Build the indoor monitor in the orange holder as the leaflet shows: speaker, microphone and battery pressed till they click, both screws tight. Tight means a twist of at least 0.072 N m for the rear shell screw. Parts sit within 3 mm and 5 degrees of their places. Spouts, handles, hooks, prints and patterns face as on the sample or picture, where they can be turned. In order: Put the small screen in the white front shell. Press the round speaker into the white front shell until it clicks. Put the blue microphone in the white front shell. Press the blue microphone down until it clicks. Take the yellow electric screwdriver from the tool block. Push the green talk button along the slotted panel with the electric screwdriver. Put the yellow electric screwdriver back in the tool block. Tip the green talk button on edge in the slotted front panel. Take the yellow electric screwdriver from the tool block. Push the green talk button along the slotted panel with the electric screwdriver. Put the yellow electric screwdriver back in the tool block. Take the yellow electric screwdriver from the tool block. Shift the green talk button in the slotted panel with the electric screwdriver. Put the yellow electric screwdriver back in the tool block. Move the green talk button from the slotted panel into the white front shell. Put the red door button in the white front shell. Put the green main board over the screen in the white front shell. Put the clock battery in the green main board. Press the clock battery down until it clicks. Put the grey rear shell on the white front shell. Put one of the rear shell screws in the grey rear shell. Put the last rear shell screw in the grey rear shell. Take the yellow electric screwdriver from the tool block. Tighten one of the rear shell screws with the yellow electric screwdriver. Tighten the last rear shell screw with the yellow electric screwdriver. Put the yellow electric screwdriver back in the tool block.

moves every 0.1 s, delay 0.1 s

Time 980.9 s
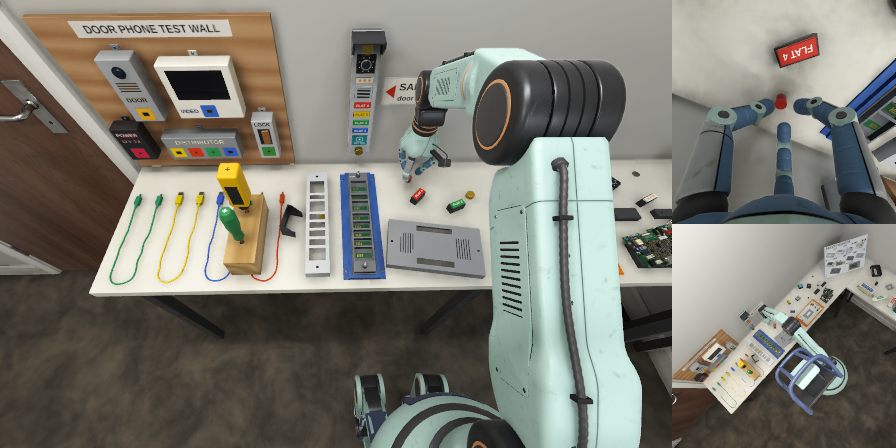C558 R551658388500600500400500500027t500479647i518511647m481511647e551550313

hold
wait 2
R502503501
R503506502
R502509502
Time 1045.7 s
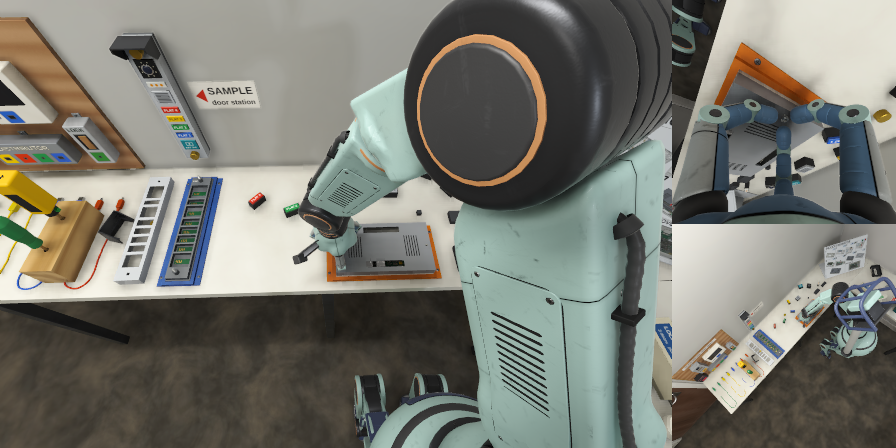C558 R501659330509598517484485598017t500484632i514508632m485508632e524523285

R501495500
R504490501
R513486503501499500500
R525486506501498500500t500499500m499501500
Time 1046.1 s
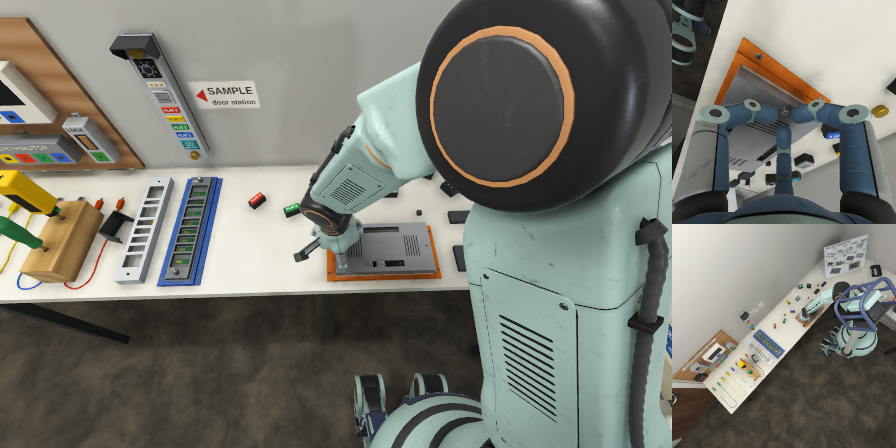C558 R503656330509598517484485598017t500484632i514508632m486508632e526522284

R538489510501498500500
R547495512501497500500
R551498513502496500500
R552498514502496500500
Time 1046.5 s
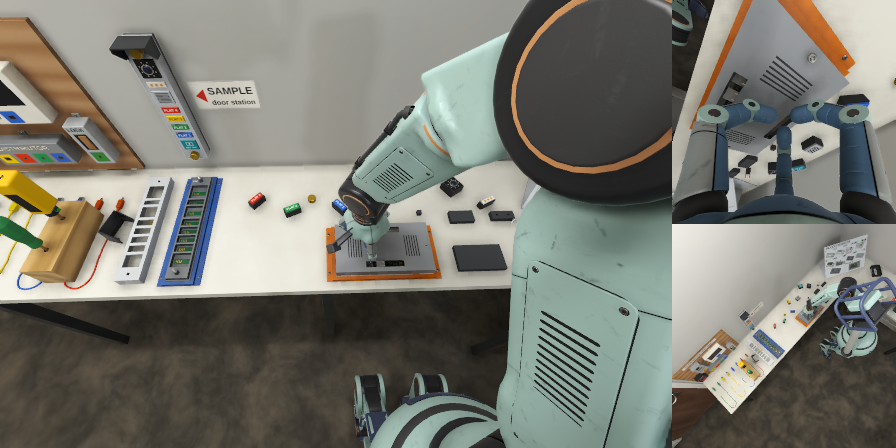C558 R523652335507598520479482596018t500483633i514508632m485509632e537517281

R552498512502497500500
R552497512502496500500
R553498512502495499500
R552500511502495499500
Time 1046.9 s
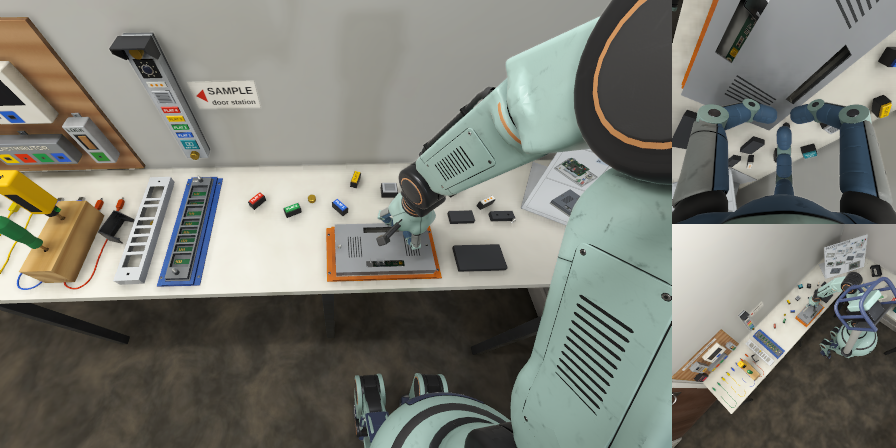C558 R545652340505597523474480594018t500483633i514508632m485509632e547516281

R553500510502495499500
R554500509502494499500
R554501509503493499500
R554501509503493499500
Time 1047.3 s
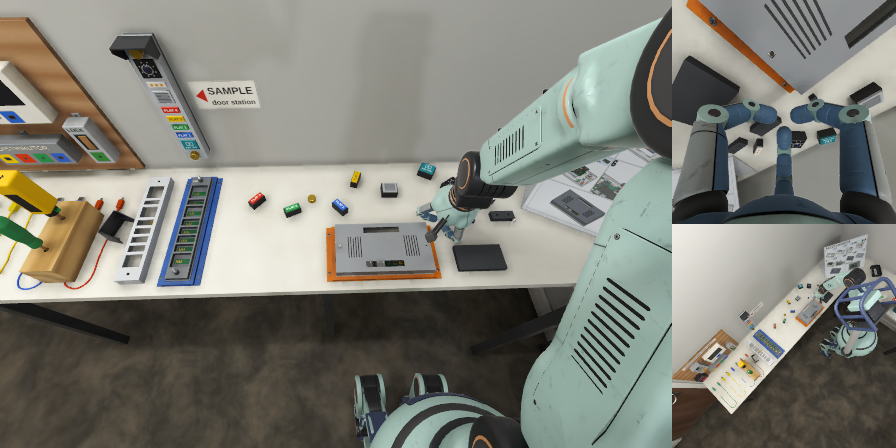C558 R568652344503596526466476591018t500483633i514508632m485509632e557518283

R553502508502494499500
R553502508502494499500
R553502508503494498500
R552502508503494498500
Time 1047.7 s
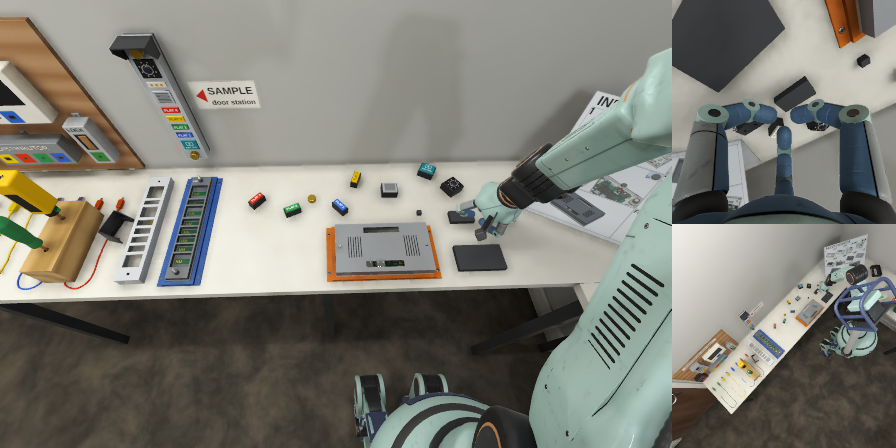C558 R591653348501595530458473587018t500483633i514508632m485509632e568521285

R552502508502493499500
R550502508502494499500
R543506507502495499500
R533510505502496499500
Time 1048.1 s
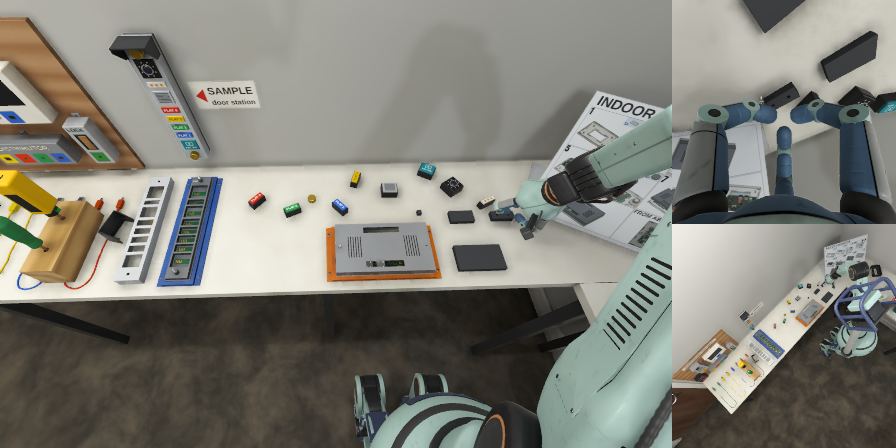C558 R610654351499595532451471582018t500483633i514508632m485509632e576525287

R520512503
R508511501
R501506500
hold
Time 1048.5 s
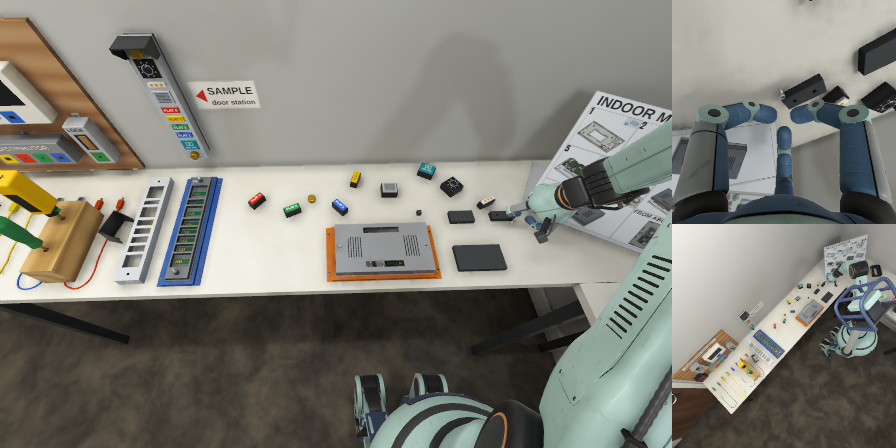C558 R618658352499594534449471581018t500483633i514508632m485509632e583531290

R499500500
hold
hold
R500496500499500500500
R500492500497500500500
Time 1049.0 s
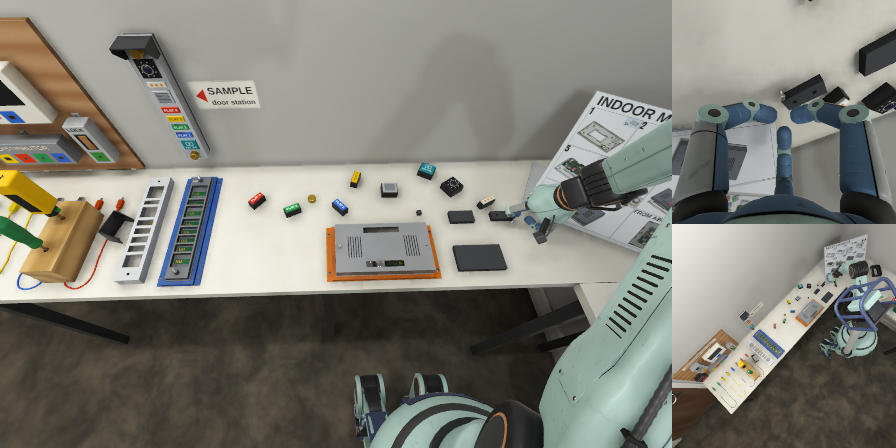C558 R617658352499594534449471581018t500483633i514508632m485509632e583530290

R499490499492499500500
R499491498487499500500
R500494498484500499500
R501497497484501499500
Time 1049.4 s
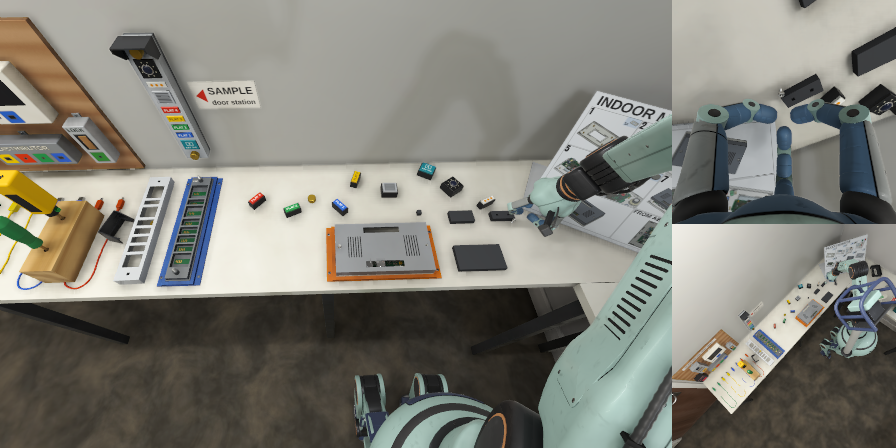C558 R617654351499598520448482584018t500483633i514508632m485509632e581530291

R501499497485501499500
R501499498488500499500
hold
R500500500498500500500
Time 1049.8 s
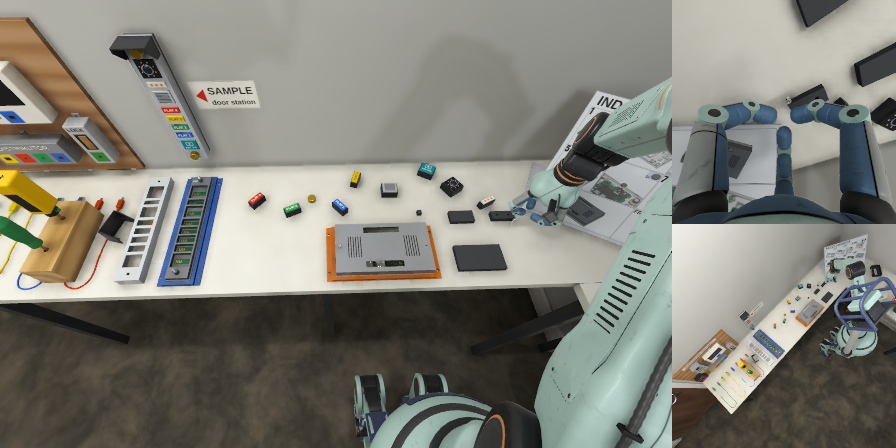C558 R617654349500600501448500586018t500483633i514508632m485509632e581534295

hold
hold
Ri501501500
Rt500492506i507504506m493504506
Rt500475514i524514515m476513515
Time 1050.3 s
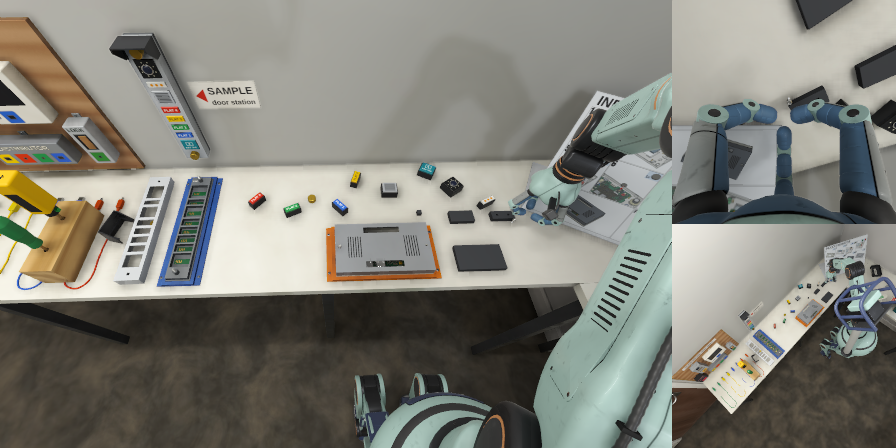C558 R618654350500600500448500586019t500482633i515509633m485509633e581534295

Rt500451516i540523516m460523516
Rt500451508i546527507m454526507
Rt500463499i531518500m469518500
Rt500481496i519511496m482511496
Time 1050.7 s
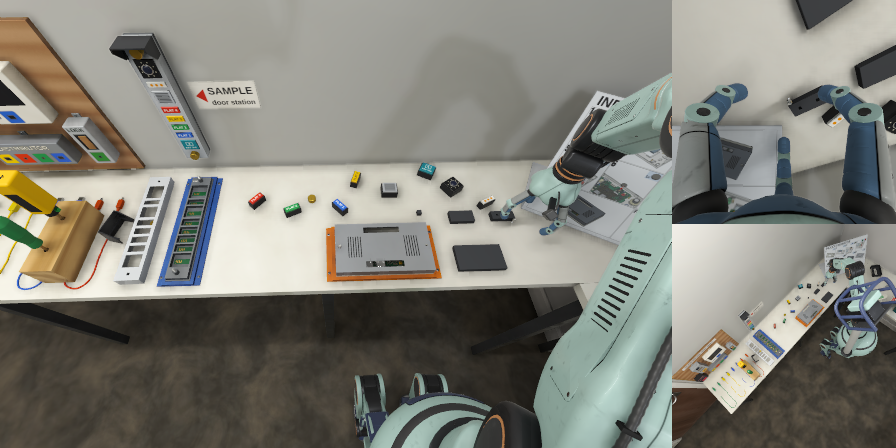C558 R618654350500600500448500586121t500431650i559534650m441534650e581534295

hold
Ri504502499
Rt500499500
Rt500503501i497498500m503498500
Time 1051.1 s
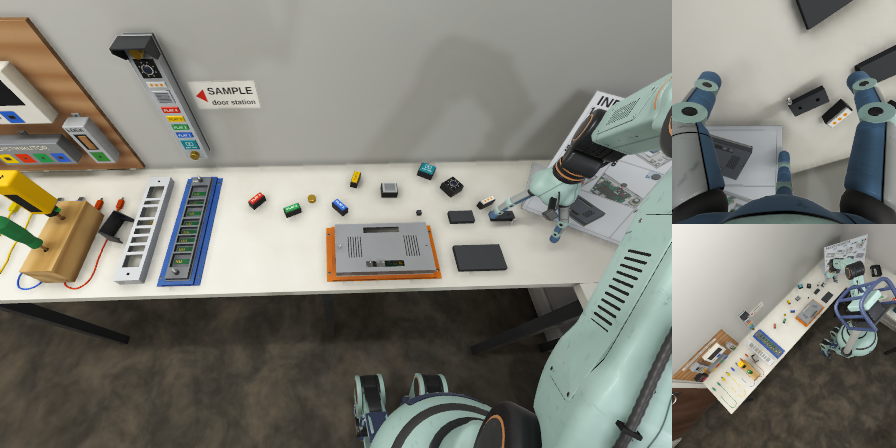C558 R618654350500600500448500586142t500418646i571541646m430541646e581534295

Rt500515500i489494500m511493500
Rt500513500i490494500
Rt500509500i491495500m510494500
Rt500505500i491495500m510494500
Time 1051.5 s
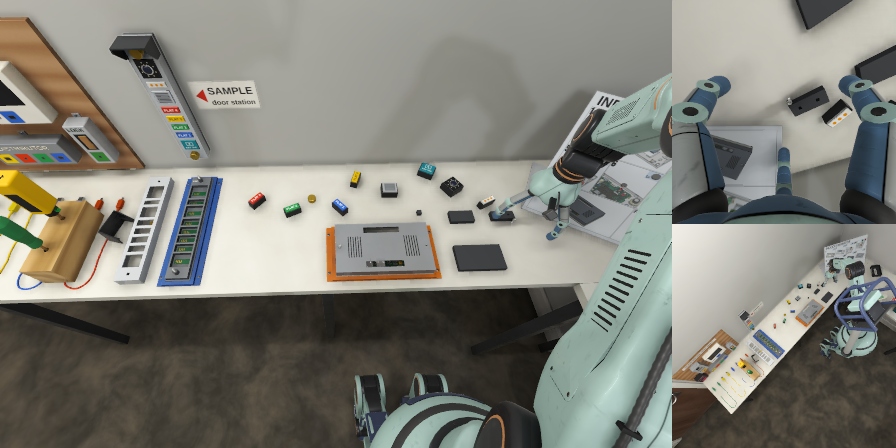C558 R618654350500600500448500586123t500431647i561535647m440535647e581534295

Rt500504500i490494500m510494500
Rt500505500i491494500m510494500
Rt500506500i490494500m510494500
Rt500508500i490494500m510494500
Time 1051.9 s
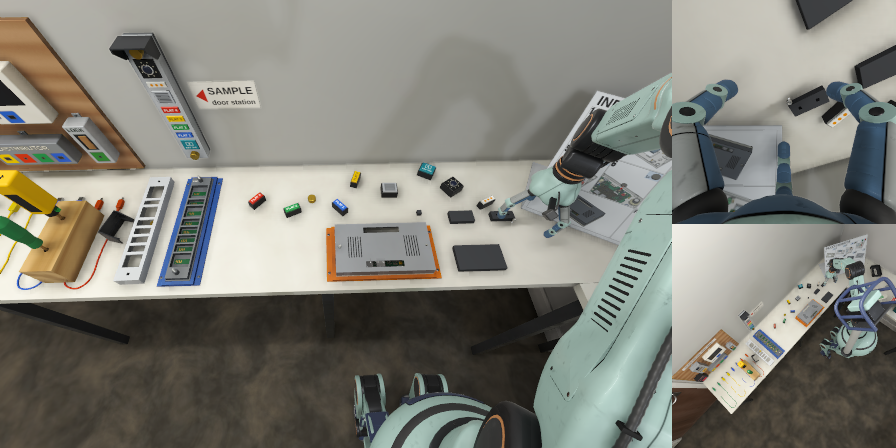C558 R618654350500600500448500586101t500437647i550528647m452528647e581534295

Rt500508500i490495500m510494500
Rt500509500i490494500m510494500
Rt500509500i490494500m511494500
Rt500509500i489494500m511494500
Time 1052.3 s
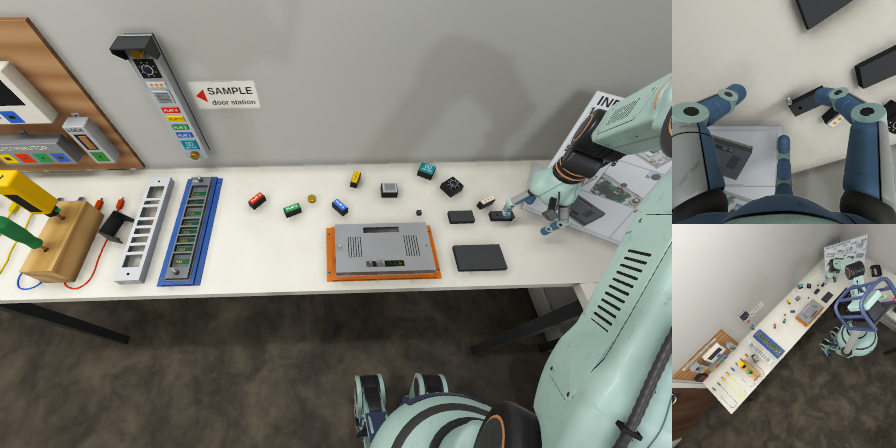C558 R618654350500600500448500586076t500448647i538522647m464521647e581534295

Rt500511500i489494500m511494500
Rt500512500i489494500m511494500
Rt500512500i489494500m511494500
Rt500513500i489493500m511494500
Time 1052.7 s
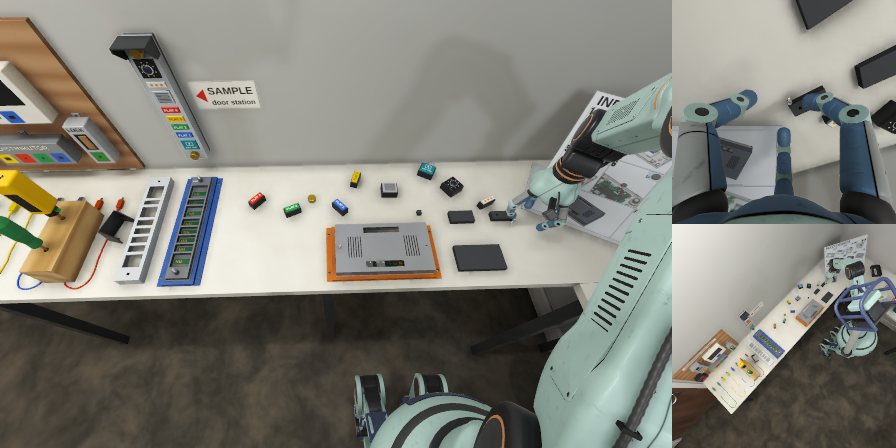C558 R618654350500600500448500586051t500460647i527515647m475514647e581534295

Rt500513499i490494499m505497499
Rt500514499i494497499m505497499
Rt500513500i496498500m503498500
Rt500502499i495497498m506497498
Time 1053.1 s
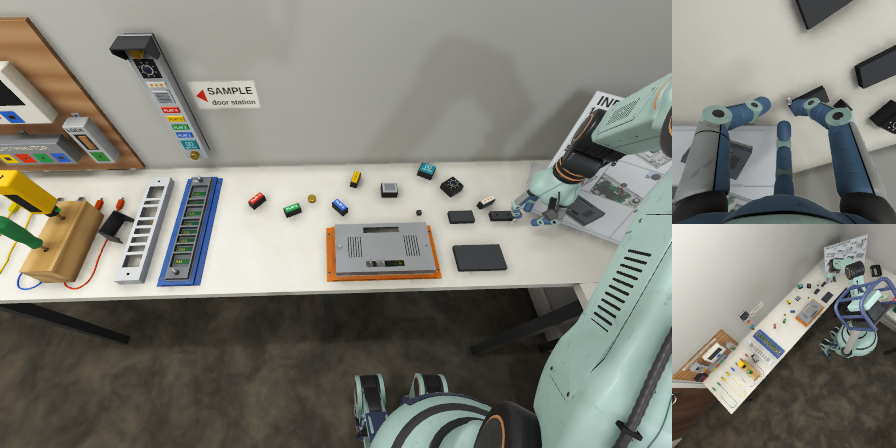C558 R618654350500600500448500586024t500476647i515509647m484509646e581534295

Rt500501500i499499500m501499500
Rt500503499i497498499m503498499
R500500500502497500500t500509498i493496497m507496497
R500501501505492501500t500499500i500501500m499500500
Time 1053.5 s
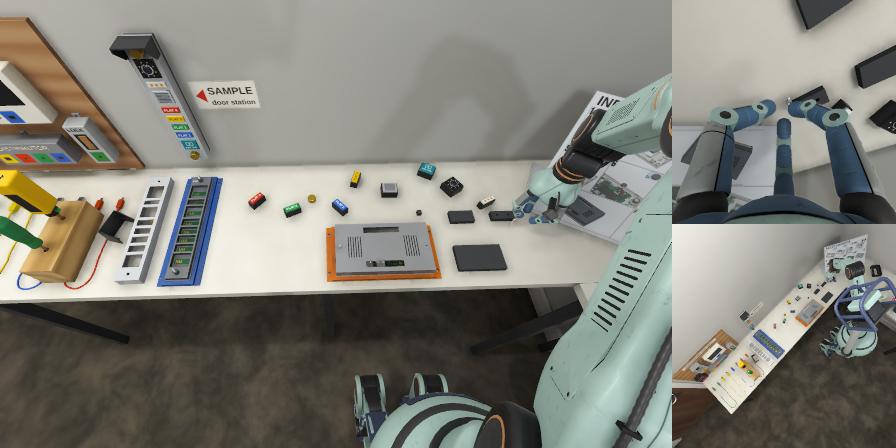C558 R617654350500600500448500585013t500483646i512507646m488507646e581533295

R500500502507488501500t500500501i503502501m497502501
R499500502508485500500m495503502
R499500502509484500500
R499501501509484500500
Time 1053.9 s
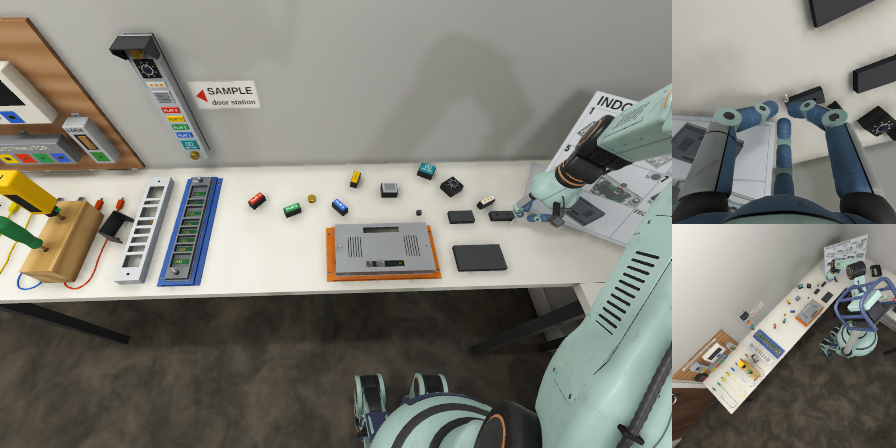C558 R617654351498599511432491573014t500484646i512507646m487507646e582531292

R500501502509484499500
R499500502509484498500
R499500502509484498500
R500501502509484498500
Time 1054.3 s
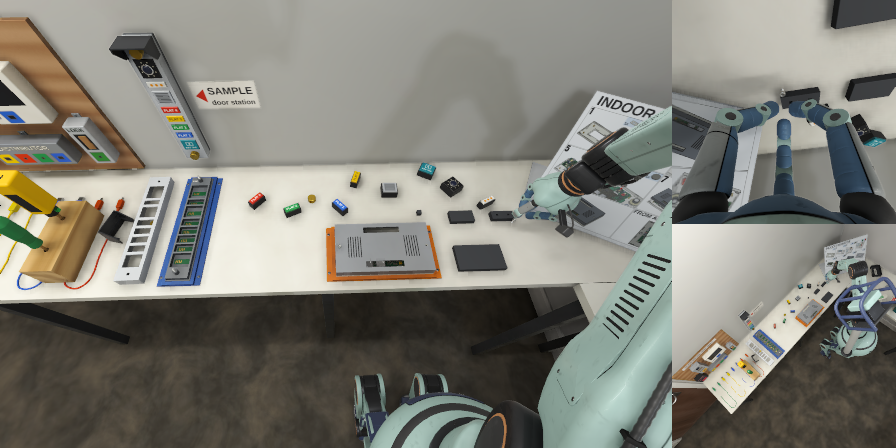C558 R617654352496597524417483553014t500485647i513508646m486508646e582530290

R500502502509485497500
R499502502509486497500
R499503501507490498500
R500505500504494499500
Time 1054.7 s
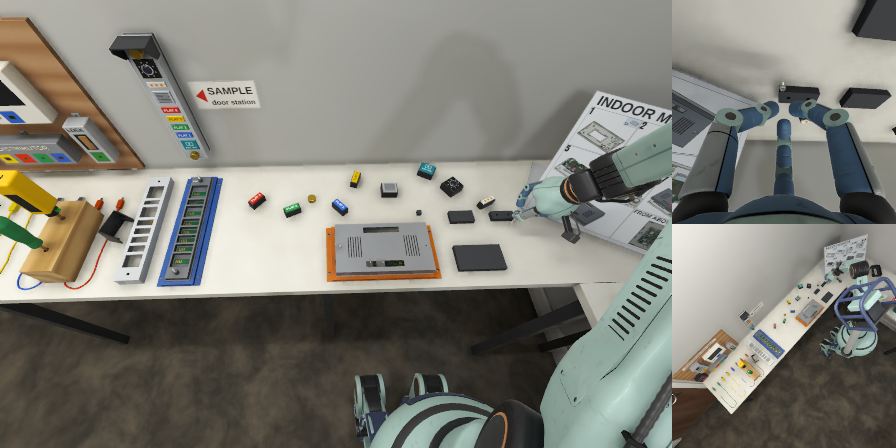C558 R617655353493593535407481532014t500485647i513508646m486508646e584530289

R500505500
R500505500
R500506501
R500506501
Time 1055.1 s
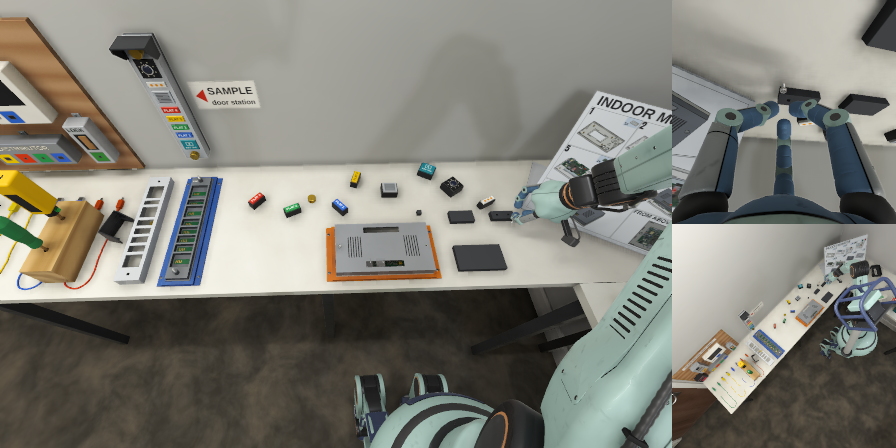C558 R616657353492593537406481528014t500485647i513508646m486508646e585531290

R500505500
R500505500
hold
R500501500
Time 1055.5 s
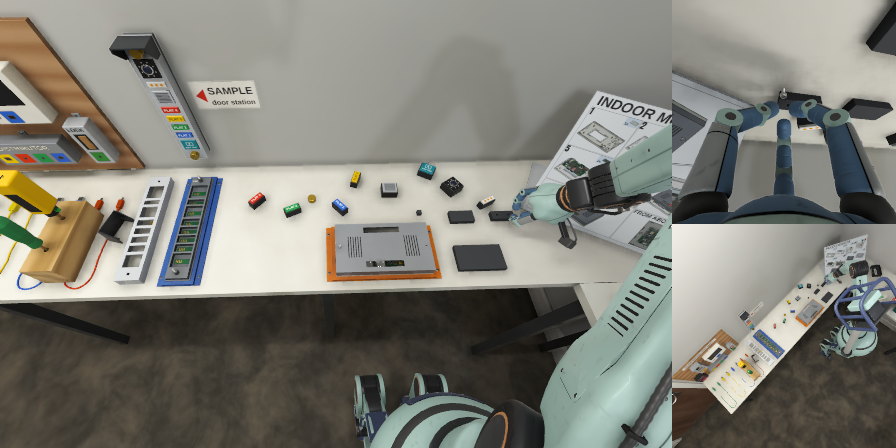C558 R616659353492593537406481528014t500485647i513508646m486508646e586532291

hold
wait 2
R500502500
R500505500
R500506501
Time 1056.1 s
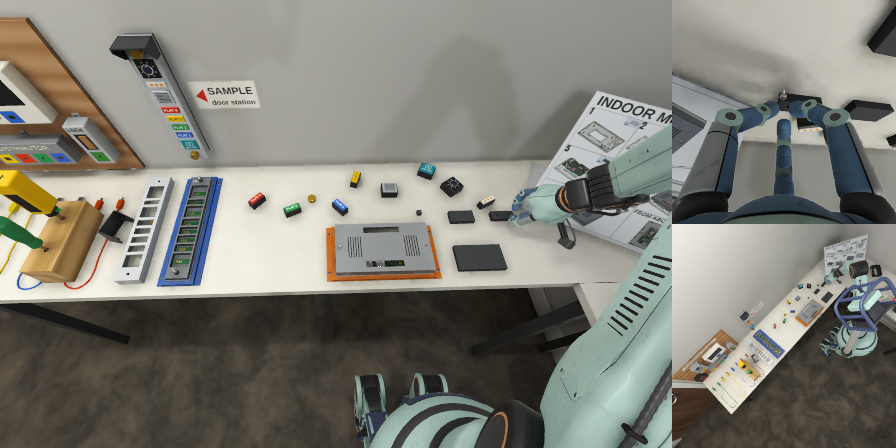C558 R616660353492593537406481528014t500485647i513508646m486508646e586533291

R500505501
R500503500
hold
hold
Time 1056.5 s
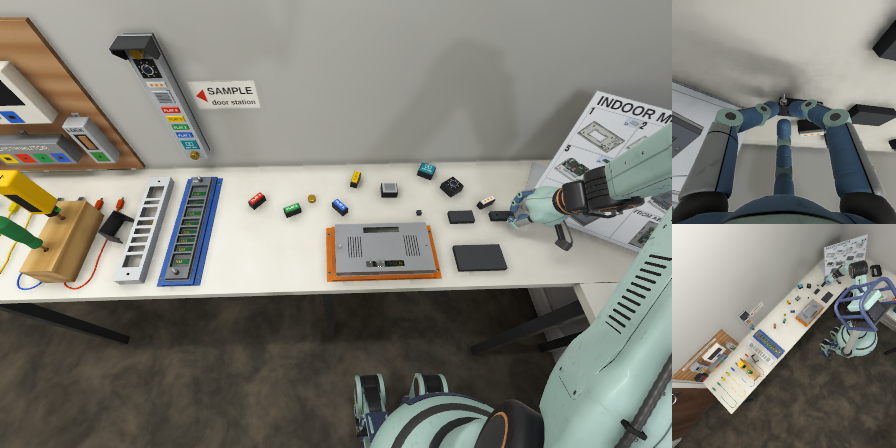C558 R617662353492593537406481528014t500485647i513508646m486508646e586534292

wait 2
R500502500
R500504500
R500504500
R500503500
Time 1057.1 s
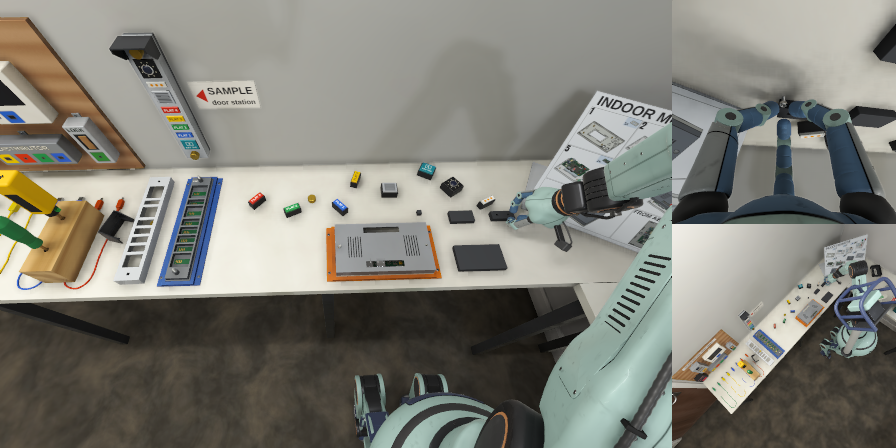C558 R616663353492593537406481528014t500485647i513508646m486508646e587534293

R500503500
hold
R500501500
hold
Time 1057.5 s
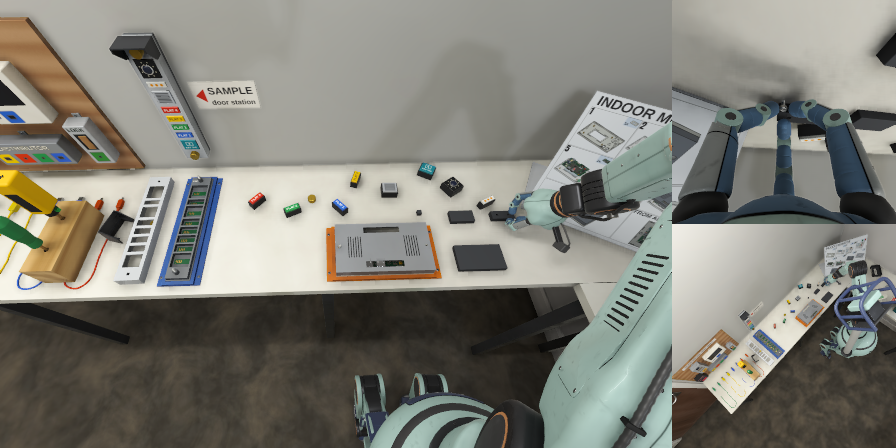C558 R616664353492593537406481528014t500485647i513508646m486508646e587535293

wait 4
R501500500t500505500i497498500m504498500
hold
Rt500505500i496498500m504498500
Rt500501499i499499499m502499499
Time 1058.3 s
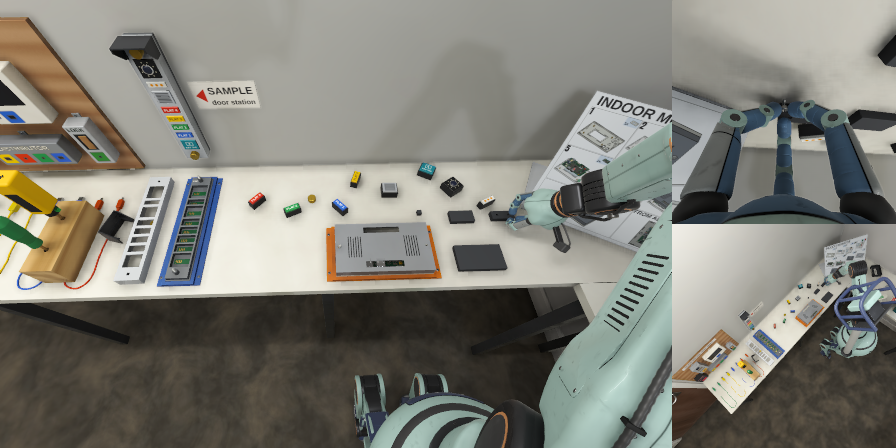C558 R617664353492593537406481528010t500488647i512507647m488507647e587535293

Rt500502498i497498498m502498498
Rt500503498i496497498m504498498
Rt500503499m502499499
hold
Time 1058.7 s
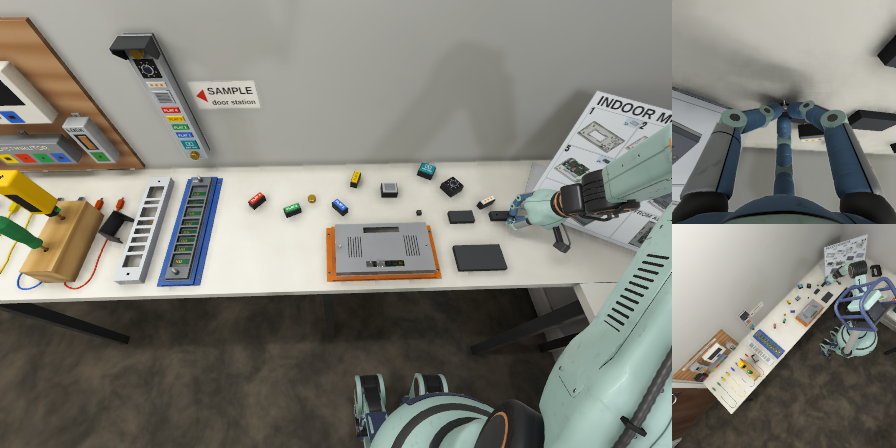C558 R617664353492593537406481528007t500489646i511507647m490506646e587535293

hold
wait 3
R500500500
R500499499
R500497499
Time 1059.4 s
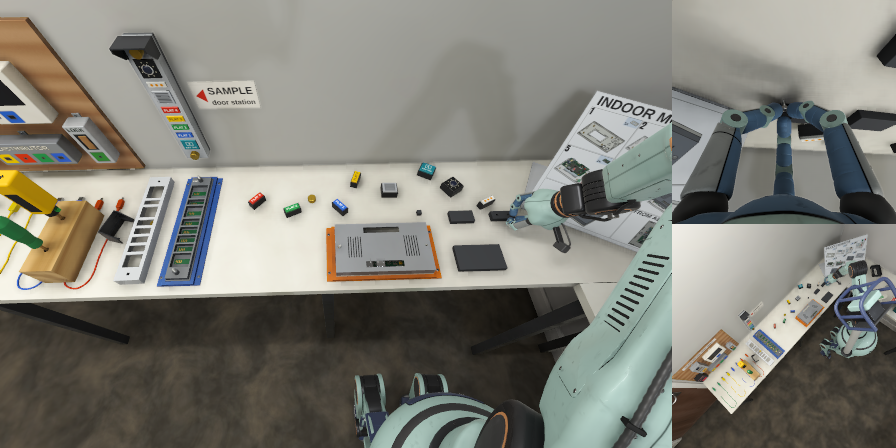C558 R617664353492593537406481528006t500489646i510507647m491506645e587535293

R500495499
R500493498
R501493497
R501493497
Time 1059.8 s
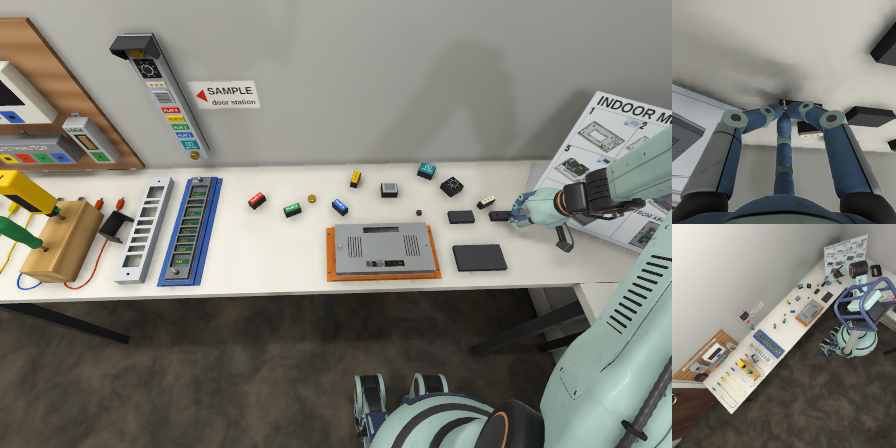C558 R617661352492593537406481528006t500489646i510507647m491506645e586533291

R500494498
hold
hold
R500500500
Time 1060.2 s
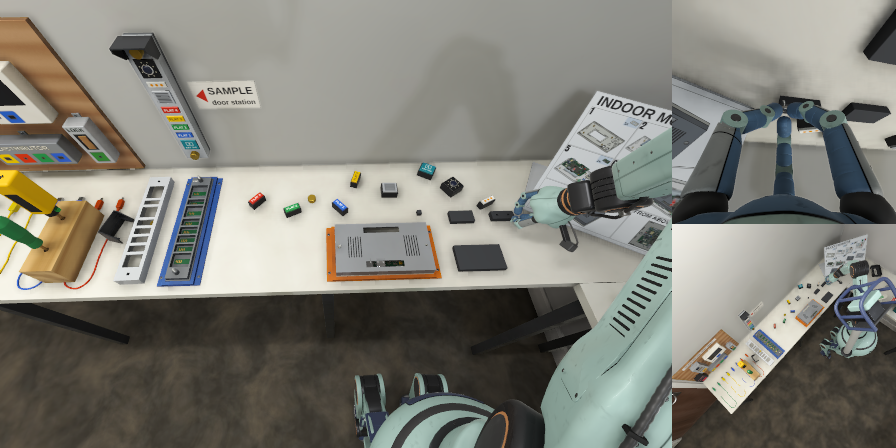C558 R617660352492593537406481528006t500489646i510507647m491506645e586532290

hold
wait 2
R500496500
R500490500
R500483499
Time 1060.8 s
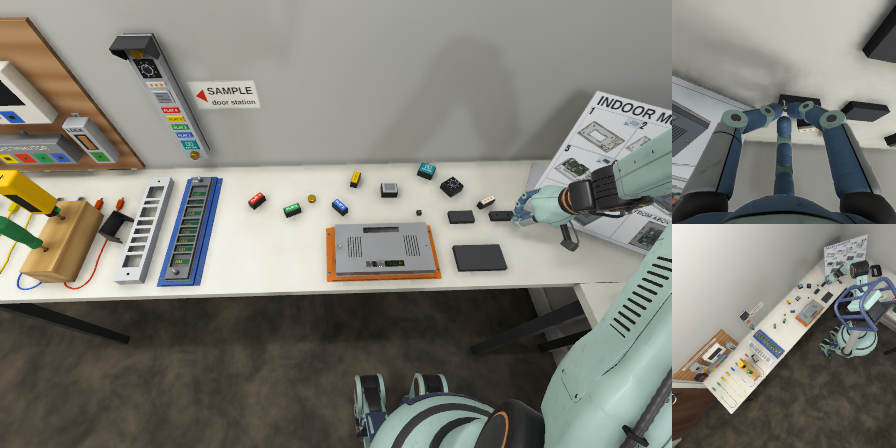C558 R617658352492593537406481528006t500489646i510507647m491506645e585531289

R500478499
R500481500
R500488500
R500494500
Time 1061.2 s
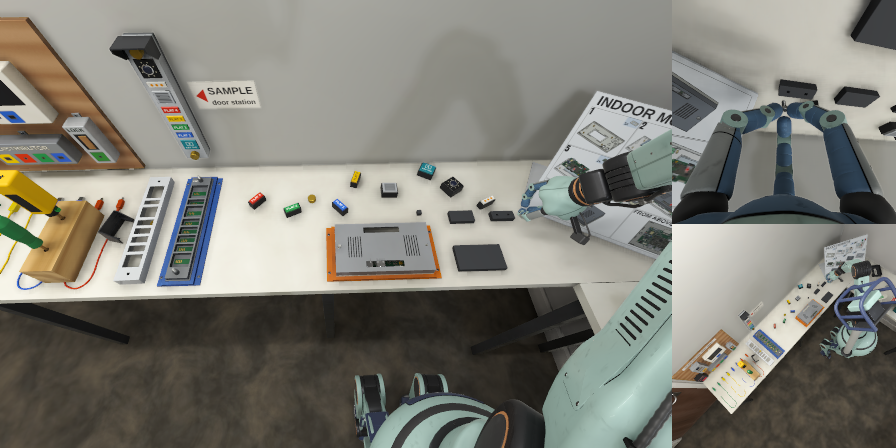C558 R617650351493593537406481528006t500489646i510507647m491506645e583526286

hold
hold
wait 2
B500503500
B500506500
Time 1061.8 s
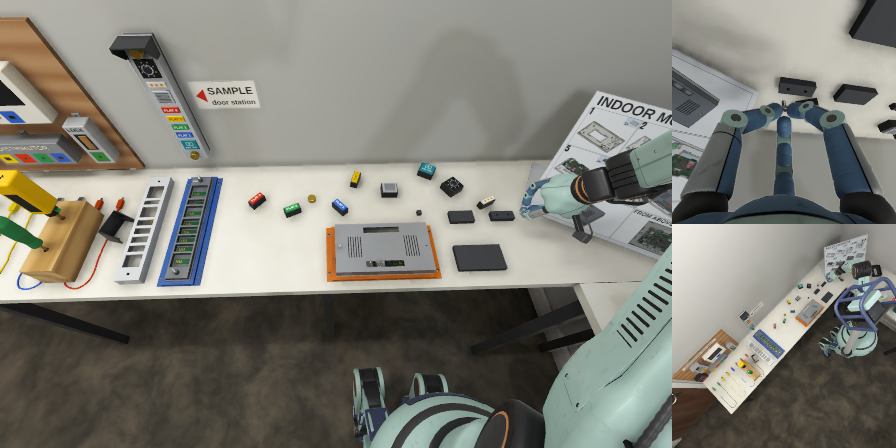C558 R617650351492593537406481528006t500489646i510507647m491506645e582526286

B500509500
B500512500
B500514500
R500500500 B500517500
